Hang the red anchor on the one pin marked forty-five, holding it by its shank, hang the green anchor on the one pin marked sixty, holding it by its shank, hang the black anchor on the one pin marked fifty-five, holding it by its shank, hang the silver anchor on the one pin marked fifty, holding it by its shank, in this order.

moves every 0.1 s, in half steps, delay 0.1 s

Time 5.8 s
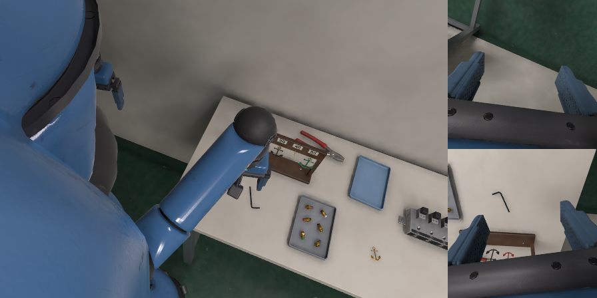C559 R525671331500600500400500509094e473638276 L434671384500600500400500509094e389628319

hold
B501504499
B505514496
B510527492
B514539489
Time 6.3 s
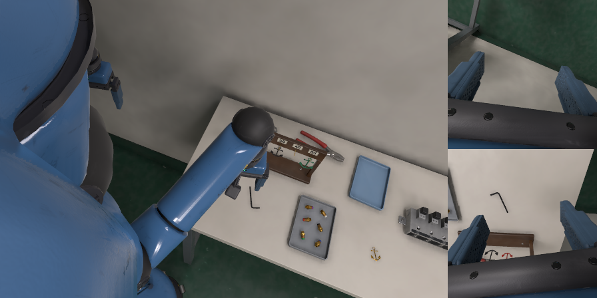C559 R521672332499600500401499511094e468638278 L431671386499600500401499511094e384628322

L487502507 B517548486
B519554484
B520555484
B519554484
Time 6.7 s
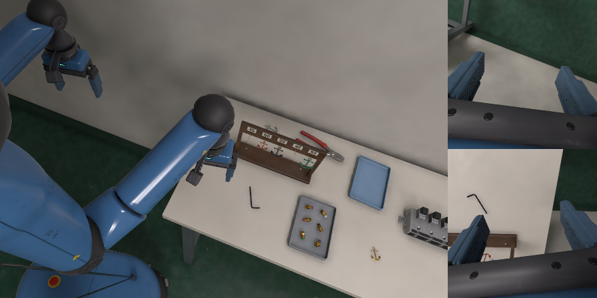C559 R500671339500600500401500515094e447638286 L413671397500600500401500515094e365628334

B517548485
B514540488
B510529491
B506517495
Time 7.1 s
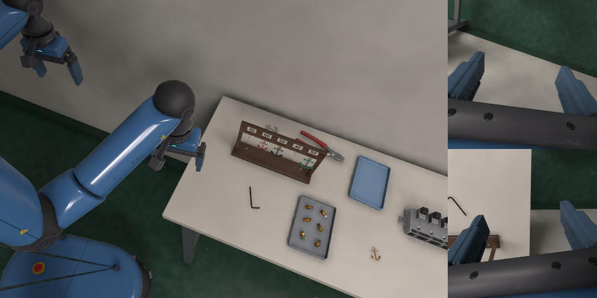C559 R486671344500600500402500519094e430638293 L400671405500600500402500519094e351628344

hold
B504500499
B509499497
B515501496
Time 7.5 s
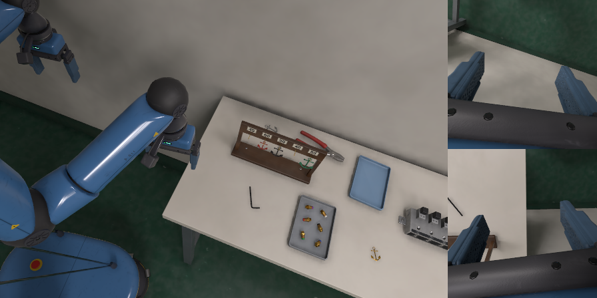C559 R486671344500600500402500520094e429638295 L401671406500600500402500520094e350628347

B520502495
B525502494
B529502492
B531503491
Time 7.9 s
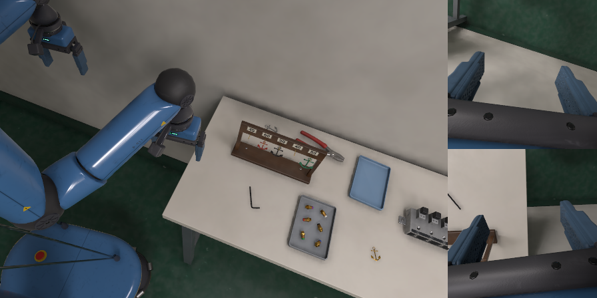C559 R488671353500600500402500521094e431638304 L404671417500600500402500521094e353628358

B533503491
R503500497 B535502490
B536502490
B536502490
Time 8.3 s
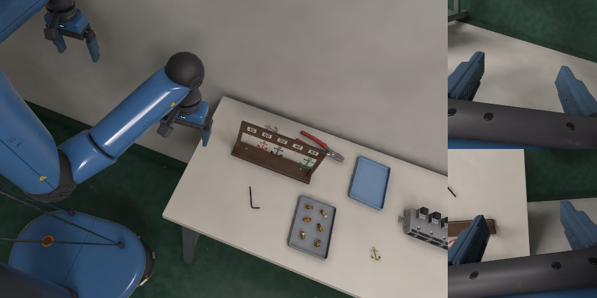C559 R493671365500600500403500524094e433638318 L411671431500600500403500524094e357628374

B534503491
B532503491
B530502492
B527501493
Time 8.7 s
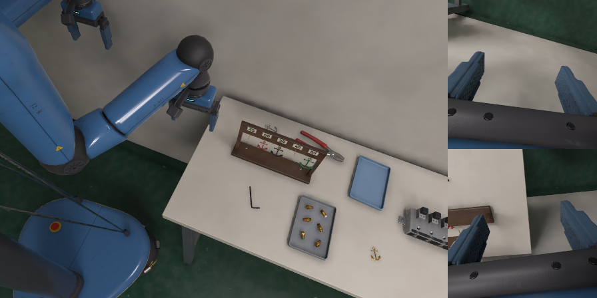C559 R496671376500600500404500527094e436638330 L416671445500600500404500527094e361628389

B522502494
B518502495
B513501496
B508500498
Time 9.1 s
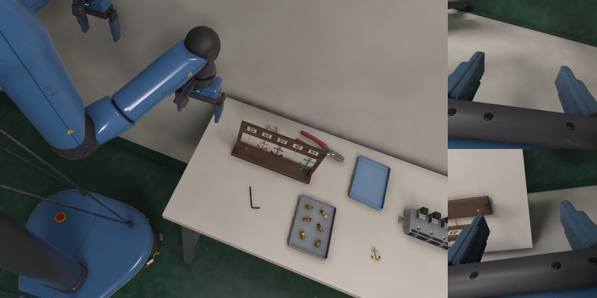C559 R499671383500600500404500529094e438638338 L420671452500600500404500529094e364628397

hold
hold
R502498495504510499460
R507496495508520497460
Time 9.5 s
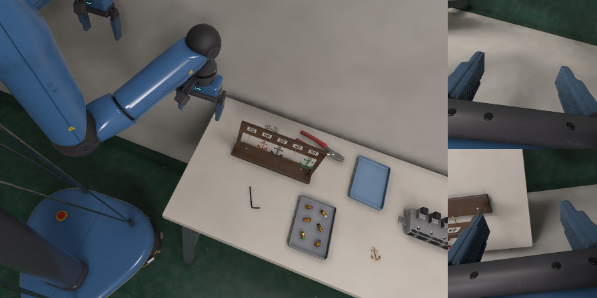C559 R500671383500600501405500531094e438638338 L420671452500600500404500529094e364628398

R511494496514530497460
R518492496516538497500
R523490492518546498500
R528488488523550498500
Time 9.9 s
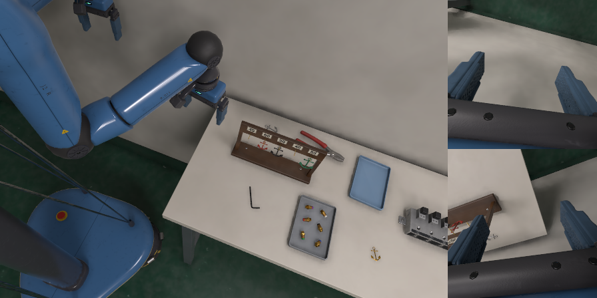C559 R503669382504599512418497557091e435638337 L420671453500600500404500529094e364628398

R528486484526552501460
R530484483527554503460
R530486483527552505460
R531488485528552507460
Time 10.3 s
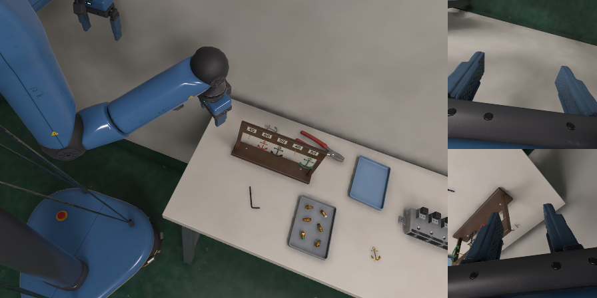C559 R510666378510595529447480582048e433638336 L420671452500600500404500529094e364628398

R531488485527552510461
R530488483527550512500
R531488480531548515500
R529488481531548517500
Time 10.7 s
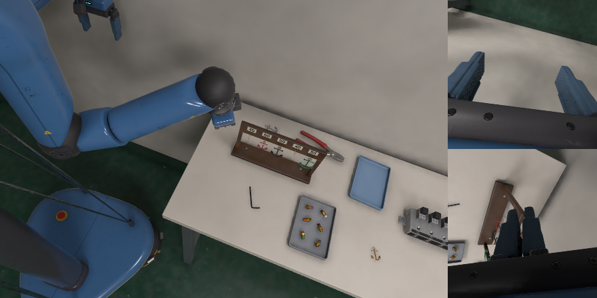C559 R517664374516588545484458589009e433638337 L420671453500600500404500529094e364628398

R530488483530548519500
R528490484531546521500
R528490484533544520500
R528490484533542522500
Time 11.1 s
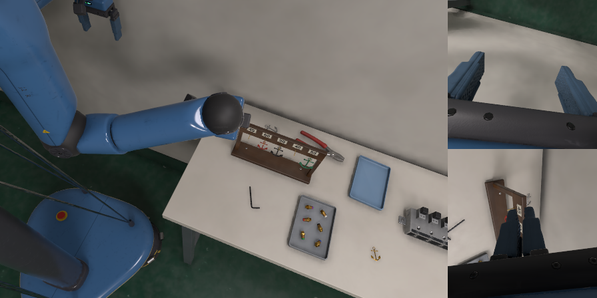C559 R523661371521578559522438575009e434638338 L420671452500600500404500529094e364628398

R527490486535540526500
R527492486535540528500
R527492486535538528500
R525492487536536530500
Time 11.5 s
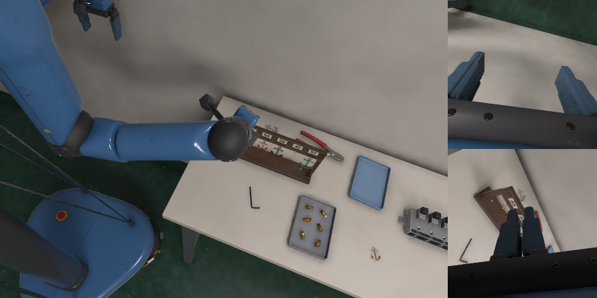C559 R529659368526566571555430545009e437638338 L420671452500600500404500529094e364628398

R523492488535534532500
R524492489535532534500
R524492489537530534500
R524492489538528535500
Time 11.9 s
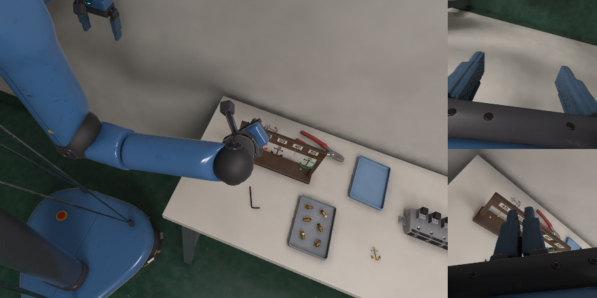C559 R535658365529551581580440509009e441638337 L420671452500600500404500529094e364628398

R523492492539524537500
R521492493539522537500
R519492493537522538500
R516492497537518538500
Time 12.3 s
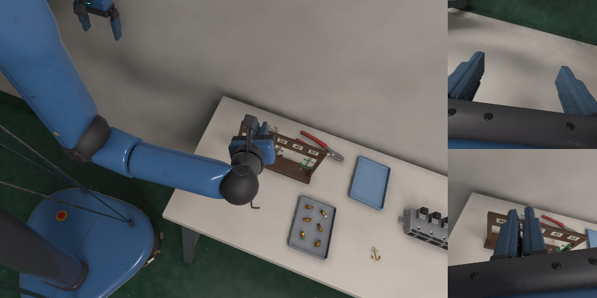C559 R540656363532535588592468480009e445637336 L420671452500600500404500529094e364628398

R514492497533514535500
R509494497530512530500
R504498499523508522500
R503498501514506514500
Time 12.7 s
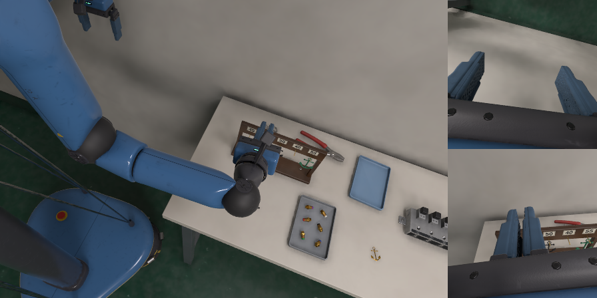C559 R542655363533522592594496467009e447637335 L420671452500600500404500529094e364628398

R501498502507504508500
hold
hold
hold
R499504498 L500502500
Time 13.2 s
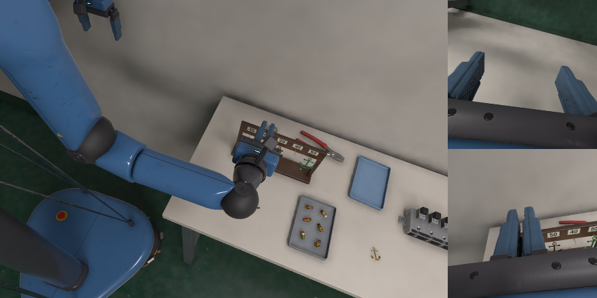C559 R542655363534521592594500465009e446637335 L420671452500600500404500529094e364628398

R499512498e502512499 L500512500e500512500
R500524500e502526499 L500524500e500526500
R500536500e502536499 L500536500e500538500
R500546500e502540499 L500546500e500540500
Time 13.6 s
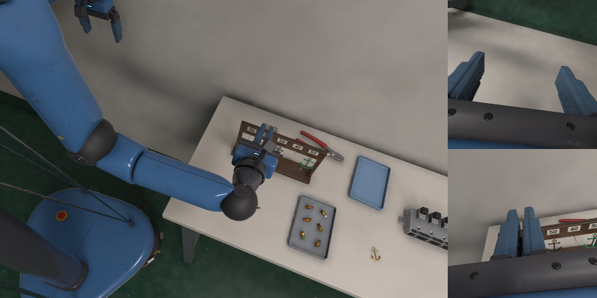C559 R542659363534521592594500465009e447642335 L420675452500600500404500529094e364633398

R500548500e502540499 L500550500e499542498
R500542500e502540499 L500542500e500540500
R500538500e502540499 L500538500e500540500
R500538500e502540499 L500538500e500540500
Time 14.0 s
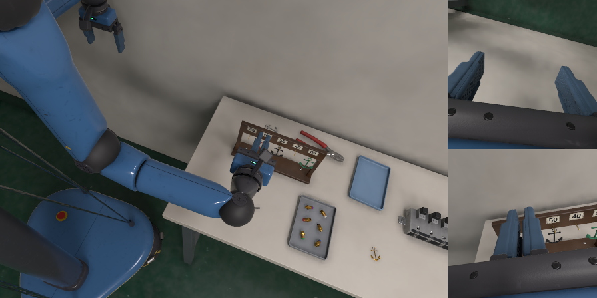C559 R542669363534521592594500466009e447651335 L420685452500600500404500529094e364642398

R500540500e502540499 L499540498e500540500
R500540500e500540500 L500540500e500540500
R500538500e500540500 L500538500e500540500
R500540500e500540500 L500540500e500540500
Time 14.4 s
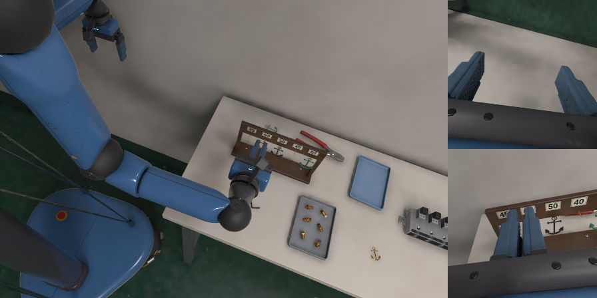C559 R542678363534521592594500465009e447660335 L420695452500600500404500529094e364651398

R498538501e500540500 L500538500e500540500
R498538501e500540500 L498538501e500540500
R500538500e502540499 L498536501e500540500
R500536500e502540499 L500536500e500540500
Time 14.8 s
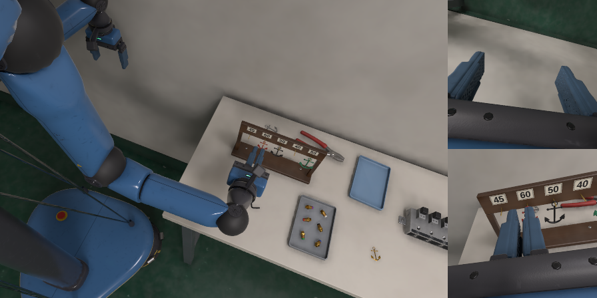C559 R542687363534521592594500466009e447669335 L420703452500600500404500529094e364659398

R499530498e500540500 L500530500e503540501
R499518498e500530500 L500518500e503528501
hold
hold
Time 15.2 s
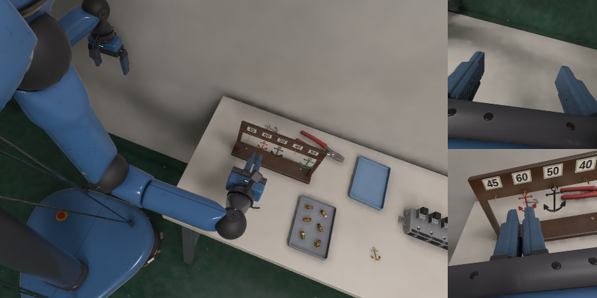C559 R542692363534521592594500465009e447675335 L420709453500600500404500529094e364665398

L499500498
hold
hold
R505510509491500503500
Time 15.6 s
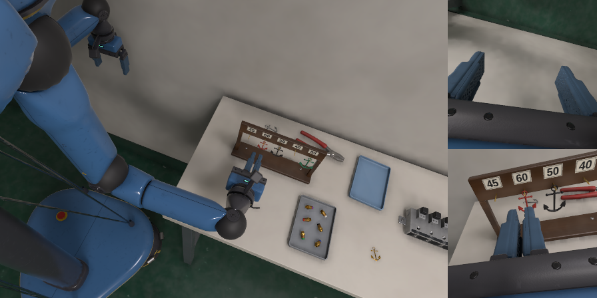C559 R542692363534521592594500465009e447675335 L420708452500600500404500529094e364665398

R510520518481500507500
R514522523479498507500
R515518524479500507500
R514514527483500506500
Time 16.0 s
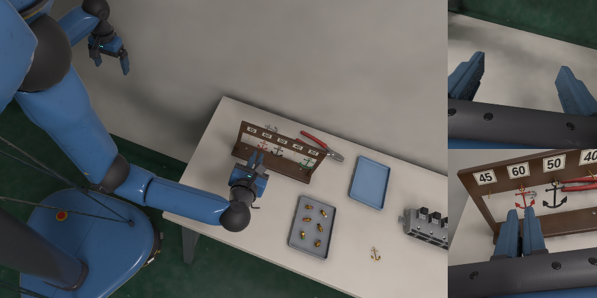C559 R544696367532534589594500466009e448675335 L420708452500600500404500529094e364665398

R514512529487500505500
R511508526492500503500
R507502519
R504500511
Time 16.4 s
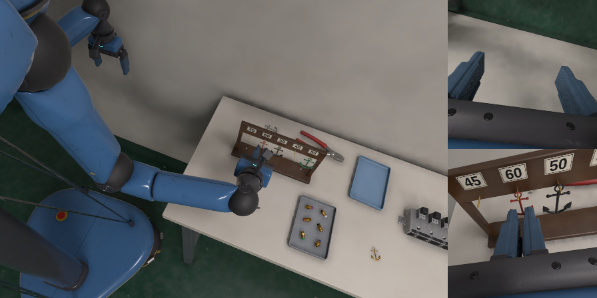C559 R547698373531542585594500466009e450674336 L420709452500600500404500529094e364665398

R503500508
R501500504
hold
R500500500500500500491
